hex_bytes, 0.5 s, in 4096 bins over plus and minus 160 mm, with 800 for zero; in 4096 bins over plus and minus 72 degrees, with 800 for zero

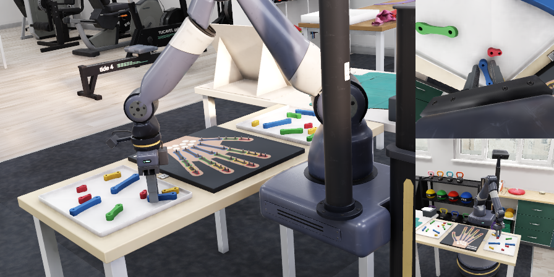R -184 555 1265, 0 100 0, -6 0 100, 27. Base. Camera 1375, -3 32 95, 100 10 0

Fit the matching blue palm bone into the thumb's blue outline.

7FF800805800800800FF8800800800
